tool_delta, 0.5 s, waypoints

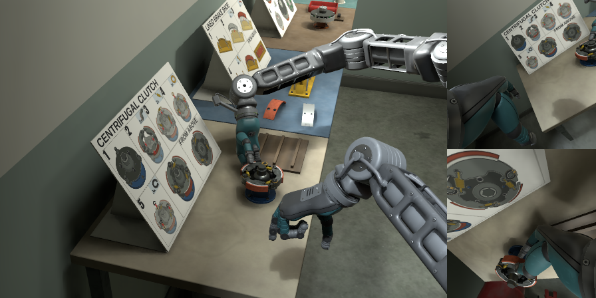R 74 744 1071, 17 8 -98, -1 100 8, 4, tips 16 33 124, 17 59 125, 7 45 63, -10 43 56. L 142 642 686, 0 100 0, 97 0 -24, 56, tips 15 2 124, 15 -95 126, 6 -43 74, -10 -40 66. Base. Camera 802, 0 55 84, 100 -1 0

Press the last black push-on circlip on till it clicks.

R499499497500500500496t502516495i502484494m500500500r500499501 L500500500500500500501t500500500m500500500r500500500 B500500500
